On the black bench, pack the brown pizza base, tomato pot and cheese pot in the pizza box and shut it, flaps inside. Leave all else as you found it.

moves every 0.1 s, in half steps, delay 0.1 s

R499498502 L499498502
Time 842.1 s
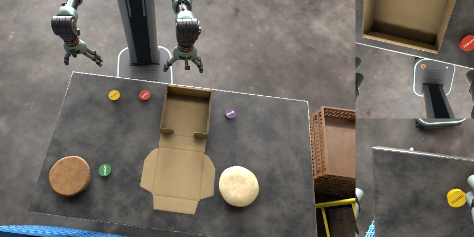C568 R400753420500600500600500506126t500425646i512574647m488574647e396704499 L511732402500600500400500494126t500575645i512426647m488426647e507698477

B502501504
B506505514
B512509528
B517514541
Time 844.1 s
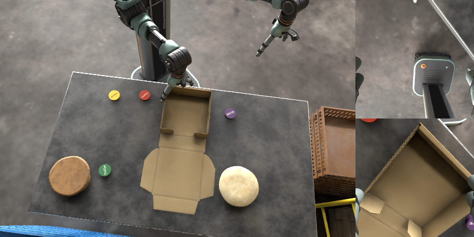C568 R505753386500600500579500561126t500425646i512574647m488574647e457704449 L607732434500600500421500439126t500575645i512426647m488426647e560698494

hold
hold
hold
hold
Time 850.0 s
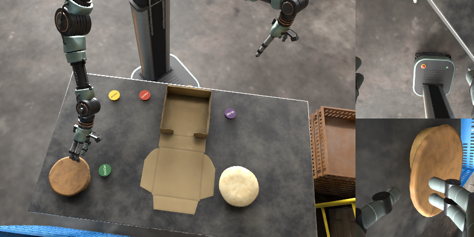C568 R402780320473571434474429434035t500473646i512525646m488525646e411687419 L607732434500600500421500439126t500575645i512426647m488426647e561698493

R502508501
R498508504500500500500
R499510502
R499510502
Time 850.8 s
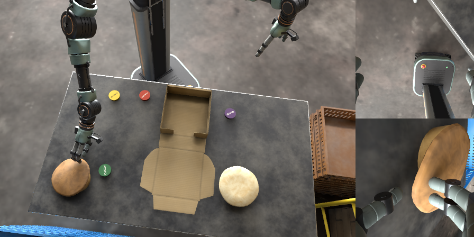C568 R402783320474571434473429434033t500476645i512525646m488525646e414689418 L607732434500600500421500439126t500575645i512426647m488426647e560698493

Rt500499500
hold
Rt500499500
R499496497
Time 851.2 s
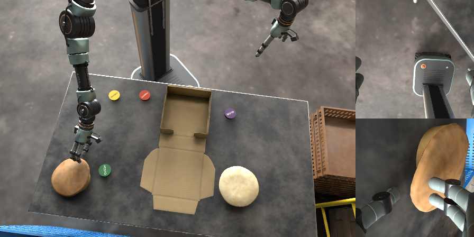C568 R402783320474571434473429434035t500474645i512525646m488525646e414689418 L607732434500600500421500439126t500575645i512426647m488426647e560698493

R495492487t500498500
R492490477
R490492474t500499500
R490496474t500501500
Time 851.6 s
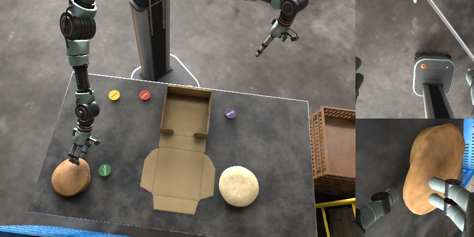C568 R401782317474571434473429434037t500472645i512525646m488525646e415688416 L607732434500600500421500439126t500575645i512426647m488426647e560698493

R490496474
R493496482
hold
hold
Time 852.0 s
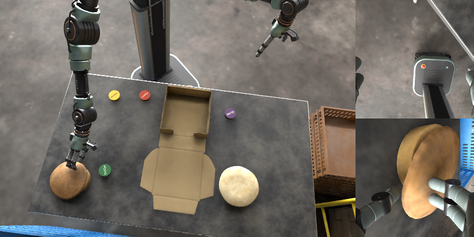C568 R399782312474571434473429434036t500473645i512525646m488525646e419688410 L607732433500600500421500439126t500575645i512426647m488426647e560698493

hold
hold
hold
R501496503t500505500i500495500m500495500
R502494505
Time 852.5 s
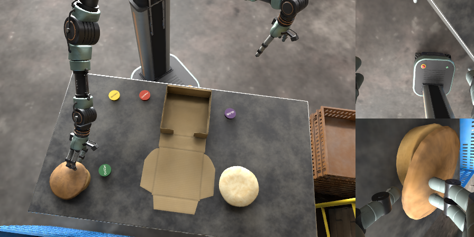C568 R399782312474571434473429434036t500473645i512525646m488525646e419688410 L607732434500600500421500439126t500575645i512426647m488426647e560698493

R502492505t500505500
R502490505t500505500i500495500m500495500
R501490507t500505500i500495500m500495500
R501492507t500505500i500495500m500495500
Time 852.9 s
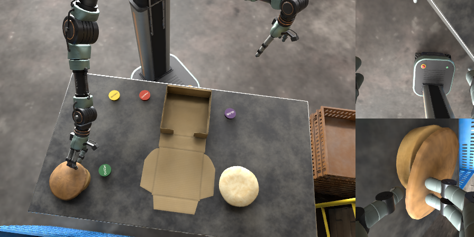C568 R399781312474571434473429434025t500478646i512520646m488520646e418688411 L607732434500600500421500439126t500575645i512426647m488426647e560698493

R502492505t500505500i500495500m500495500
R502492505t500505500i500495500m500495500
R501492507t500505500i500495500m500495500
Rt500505500i500495500m500495500
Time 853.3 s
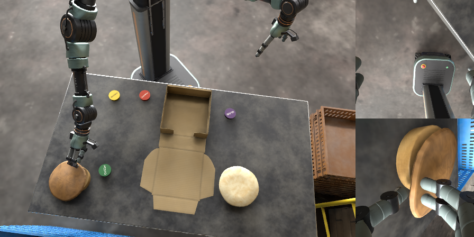C568 R399780313474571434473429434014t500484646i512515647m488515647e416687413 L607732434500600500421500439126t500575645i512426647m488426647e560698493

R500494504t500505500i500495500m500495500
Rt500506500i500495500m500495500
Rt500506500i500495500m500495500
R501498503t500506500i500494500m500495500
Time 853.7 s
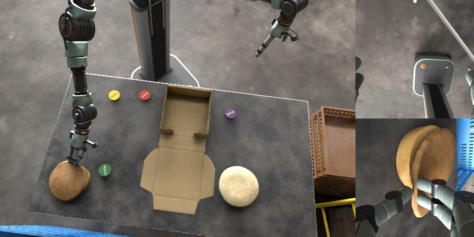C568 R400779314474571434473429434004t500489646i512509647m488509647e415687414 L607732434500600500421500439126t500575645i512426647m488426647e560698493

Rt500507499i500493499m500494499
Rt500503499i500492499m500493499
Rt500505498i500494498m500494499
Rt500509496i500494497m500494497
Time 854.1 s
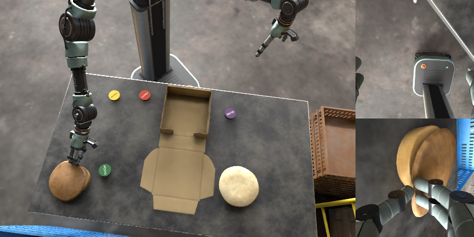C568 R400780314474571434473429434000t500490647i512507648m488507648e415687413 L607732433500600500421500439126t500575645i512426647m488426647e560698493

Rt500513495i500493496m500492496
R499492502t500515494i500492496m500490495
R496470494
R492442483
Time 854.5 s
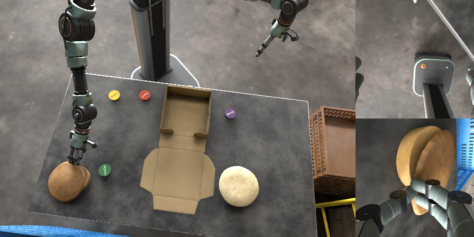C568 R400779314474571434473429434000t500493646i512503646m488508648e415687414 L607732433500600500421500439126t500575645i512426647m488426647e560698493

R488414473
R486398468
R484390461
R486388457
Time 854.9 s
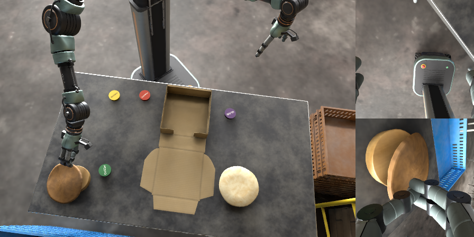C568 R397762307474571434473429434000t500498645i512501646m488504647e404680413 L607732434500600500421500439126t500575645i512426647m488426647e560698493

R499394462502496501500
R517396475502490501500
R552420505504482500500t500497501i500502501m500499500
R582444533508476501500
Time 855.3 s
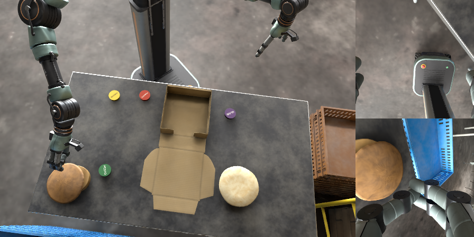C568 R398741300476571434477430433000t500498645i512502646m488504647e394664408 L607732433500600500421500439126t500575645i512426647m488426647e561698493

R598464551511472500500
R602472555509472500500t500499500
R602476555509472500500
R601476555509474500500t500499500i500502500
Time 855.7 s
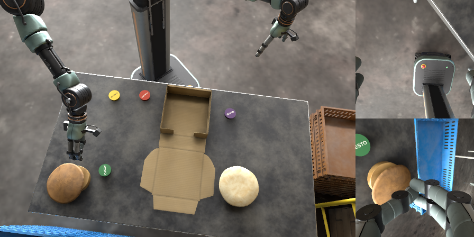C568 R419734310489576435491435425000t500496645i512502646m488505647e388650405 L607732434500600500421500439126t500575645i512426647m488426647e561698493

R599476554509474500500
R600476556509472500500t500499500m500498499
R598480556509472500500
R601482555507472499500
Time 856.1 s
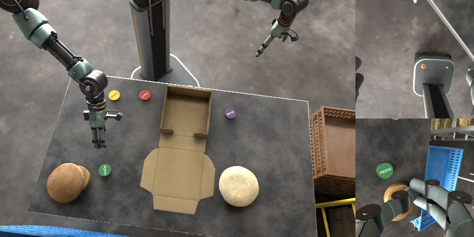C568 R439730320501579439506439421000t500496645i512503646m488505647e388644402 L607732433500600500421500439126t500575645i512426647m488426647e561698493

R601488555503472497500t500500499m500498499
R600492556499470497500
R602496557497470497500m500497499
R601498555497472497500i500501501
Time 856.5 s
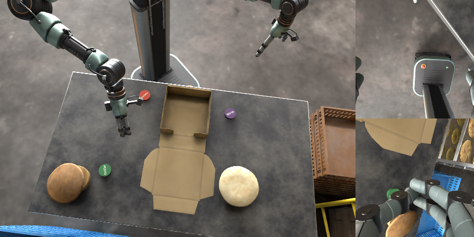C568 R461728331514581442521441422000t500496644i512502645m488504647e389658408 L607732434500600500421500439126t500575645i512426647m488426647e560698493

R604500556497472497500m500497499
R604500556495470496500
R602498555495470496500
R602498555497470497500
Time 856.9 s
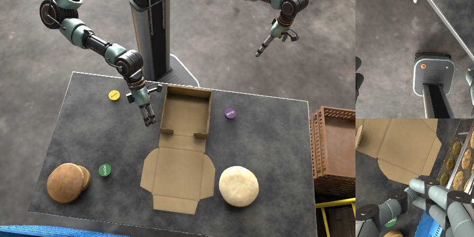C568 R482729342527579445535438429000t500495644i512502646m488504647e401680421 L607732434500600500421500439126t500575645i512426647m488426647e560698493

R601500555496470498500
R601500555496470498500
R602500555497472497500i500502501
R602500555497472497500
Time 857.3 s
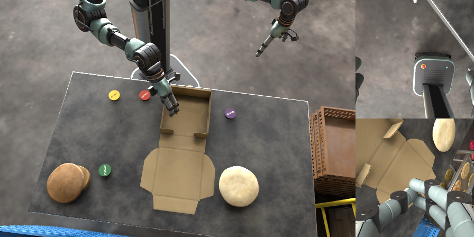C568 R503729353539577450547436439000t500495644i512502646m488504647e421697435 L607732434500600500421500439126t500575645i512426647m488426647e560698493

R601502555497470497500
R595500552497472497500t500500499i500503500
R580500546497476497500
R560498533497482497500
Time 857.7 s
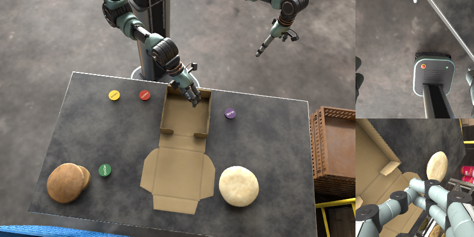C568 R524729363550575457557434451000t500495644i512502645m488503647e444704448 L607732434500600500421500439126t500575645i512426647m488426647e560698493

R533498519t500499500i500503501m500498499
R509498508500496500500
hold
Rt500501500
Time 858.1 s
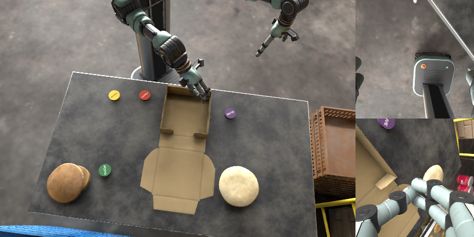C568 R530729367553574459559433455000t500494644i512504646m488503646e453704453 L607732434500600500421500439126t500575645i512426647m488426647e560698493

hold
Ri500499500
hold
R498498499
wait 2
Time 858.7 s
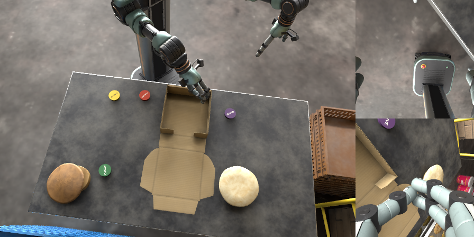C568 R530729366553574460559433455000t500494644i512504646m488503646e453704452 L607732434500600500421500439126t500575645i512426647m488426647e560698493

hold
R499522502503500503500i500499500
R502546501506500507500t500502500
R503562499507500509500
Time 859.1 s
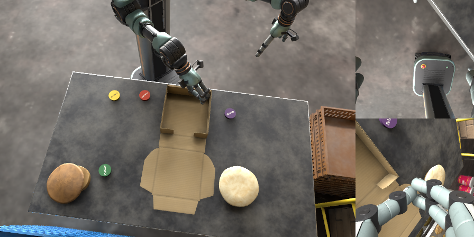C568 R530732366552576461560435454000t500494644i512504646m488503646e453704452 L607732434500600500421500439126t500575645i512426647m488426647e560698493

R500562500508500512500
R494564504511500514500i500498499
R487562510513500516500
R477558518514500519500
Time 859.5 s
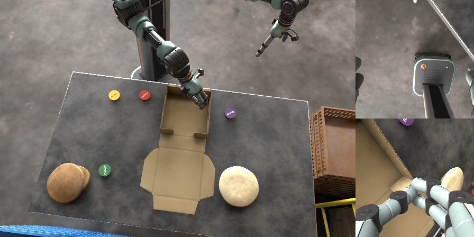C568 R530746366545582466566443450000t500495644i512504646m488503647e455704450 L607732434500600500421500439126t500575645i512426647m488426647e560698493

R469552526516500522500
R466548529518500523500
R464548528518500523500
R464548528517500525500
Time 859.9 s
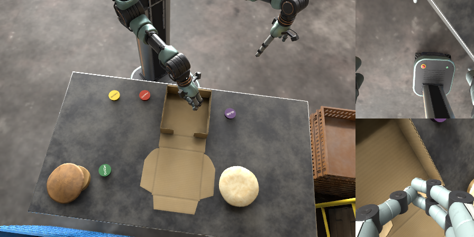C568 R524757371532592476573460445000t500495644i512504646m488503647e456704449 L607732434500600500421500439126t500575645i512426647m488426647e560698493

R465548524517500525500i500497499
R470552524517500525500
R471556522519500526500
R474556519519500526500
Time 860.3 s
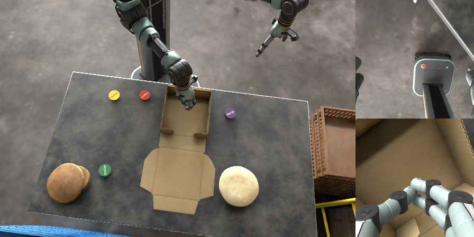C568 R517768377515598488578481441000t500495645i512503646m488503647e458704446 L607732434500600500421500439126t500575645i512426647m488426647e560698493

R475556517519500526500
R478548516516500522500t500502499
R483538514513500516500
R490520509507500509500
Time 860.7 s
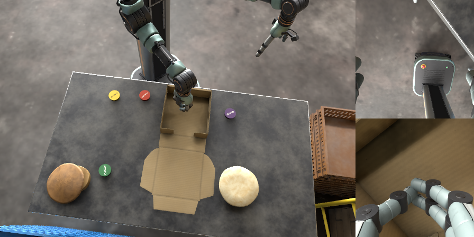C568 R512779380499600501580502440000t500495644i512503646m488503647e463703441 L607732434500600500421500439126t500575645i512426647m488426647e560698493

hold
R499498502
hold
R499494502i500498500
R499472502497506501500t500495501i500504501m500505500
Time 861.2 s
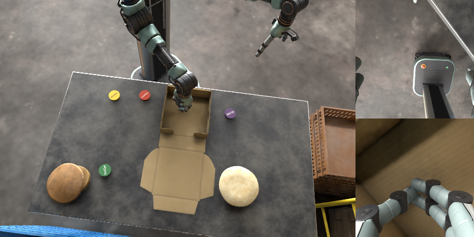C568 R511781381496600503580505440000t500495644i512503646m488503647e464703439 L607732434500600500421500439126t500575645i512426647m488426647e560698493

R496446500492512503500t500483502i500514501m500516501
R483424493486520503500t500482501i500520500m500522500
R461418483481526503500t500480500i500519500m500520500
R434436467480530502500i500514500
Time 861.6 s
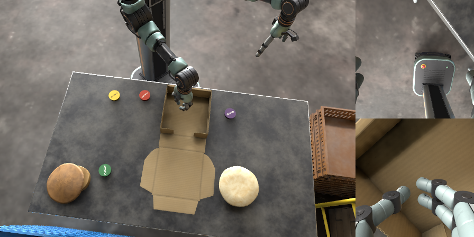C568 R510772380495600498575503434015t500482646i512514647m488515647e463703443 L607732434500600500421500439126t500575645i512426647m488426647e560698493

R413466454478530501500t500493500
R403486447478530501500t500498500m500503500
R401490446478530499500
R401492446478528499500
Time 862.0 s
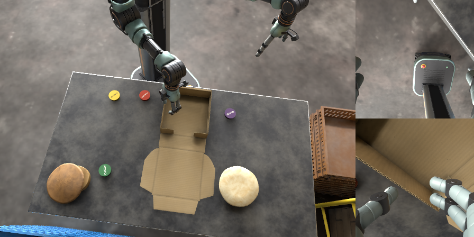C568 R494763371492598484559492420040t500470646i512527647m488527647e450704443 L607732434500600500421500439126t500575645i512426647m488426647e560698493

R402492449477528499500
R404490450477530499500
R402490449477530499500
R403490447478528501500
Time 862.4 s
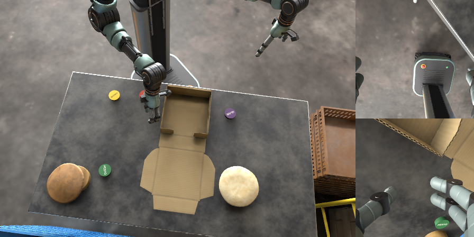C568 R474761360488595471541478411040t500470646i512528647m488528647e430701438 L607732434500600500421500439126t500575645i512426647m488426647e560698493

R403490447478528501500
R403490447477530499500
R402492449477530499500
R400492448477528499500
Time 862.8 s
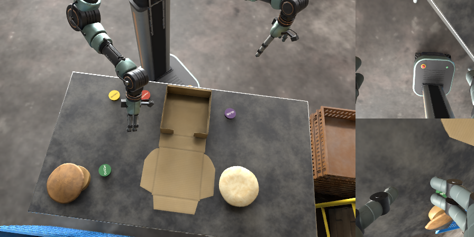C568 R454760349481590460523464409040t500470646i512528647m488528647e414693432 L607732434500600500421500439126t500575645i512426647m488426647e561698493

R402494449477528497500
R403496447476526494500
R405498448475522493500
R402500449474522491500
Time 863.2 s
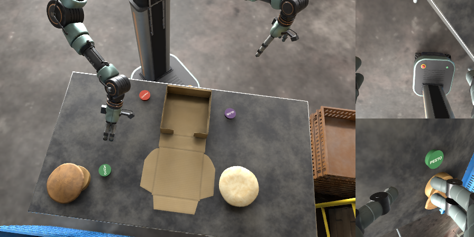C568 R434759337475583450504450414040t500470646i512528647m488528647e402684426 L607732434500600500421500439126t500575645i512426647m488426647e561698493

R400500448474522491500
R404500450475520491500
R402500449474520491500
R404500450474522491500
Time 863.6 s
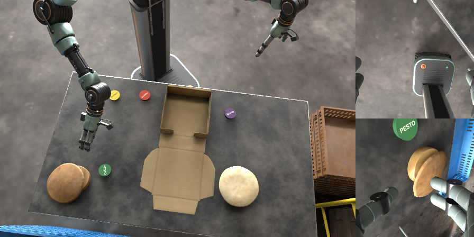C568 R413759326471575440488435425040t500470646i512528647m488528647e396676421 L607732434500600500421500439126t500575645i512426647m488426647e561698493

R406500451475522491500
R422500458479518493500
R443498471485512495500
R471498485491506496500
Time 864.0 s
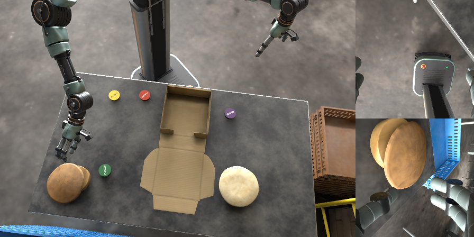C568 R395760316466566433474425439040t500470646i512528647m488528647e397675418 L607732433500600500421500439126t500575645i512426647m488426647e561698493

R488496497
hold
hold
hold
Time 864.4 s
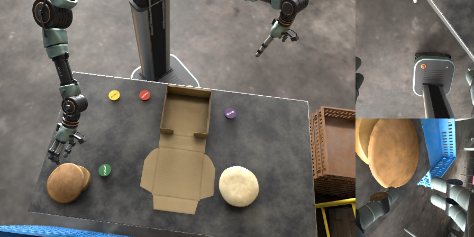C568 R391760313466564432471424443040t500470646i512528647m488528647e398676417 L607732434500600500421500439126t500575645i512426647m488426647e561698493

hold
R503498503
R503496503
hold
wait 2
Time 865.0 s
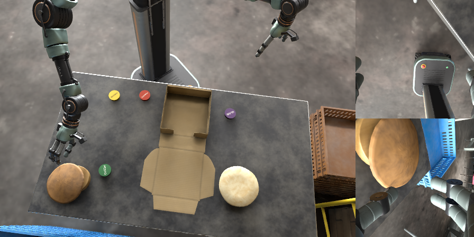C568 R391760313466564432471423442040t500470646i512528647m488528647e398676417 L607732434500600500421500439126t500575645i512426647m488426647e561698493

R501502503 L501504503
R501516503e503520499 L501516503e501518498
R501532503e503538499 L500534504e501536498
R501544503e503550499 L500546504e500546500
R499544502e504548500 L501546503e500544500
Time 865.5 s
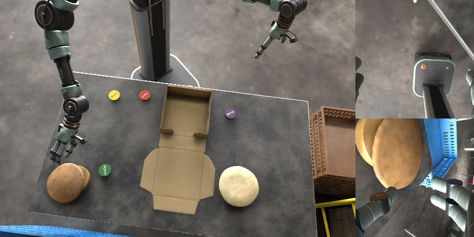C568 R391764314466564432471424442040t500470646i512528647m488528647e398680417 L607736434500600500421500439126t500575645i512426647m488426647e561702494

R499540502e502544501 L499540502e501542498
R498526504e496532500 L499526502e502534496
L501510503
L501500503
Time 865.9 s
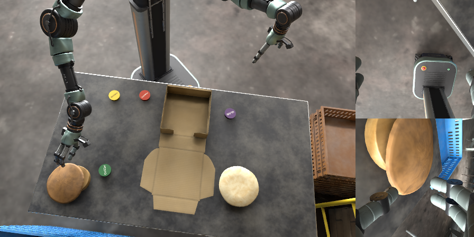C568 R391772313466564432471423443040t500470646i512528647m488528647e398688417 L607745434500600500421500439126t500575645i512426647m488426647e560710494

hold
hold
hold
R499516502
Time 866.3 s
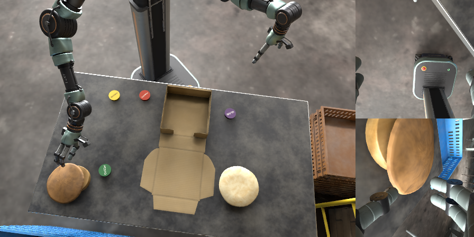C568 R391772313466564432471423442040t500470646i512528647m488528647e398688417 L607745434500600500421500439126t500575645i512426647m488426647e561711493

R500534500
R498544499
R496540494
R492526488
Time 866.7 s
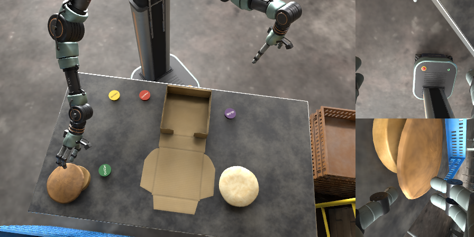C568 R390779313466564432471424442040t500470646i512528647m488528647e403693417 L607745433500600500421500439126t500575645i512426647m488426647e561711493

R489508480
R486498477
R486496477
R486496477499502502500
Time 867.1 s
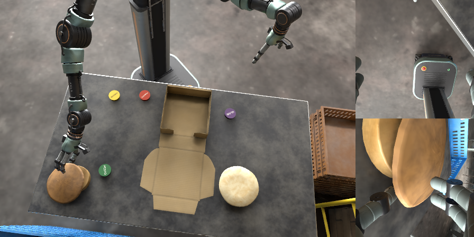C568 R388782308466564432471424442040t500470646i512528647m488528647e409695412 L607745433500600500421500439126t500575645i512426647m488426647e561711493

R488496477
R493496486
hold
hold
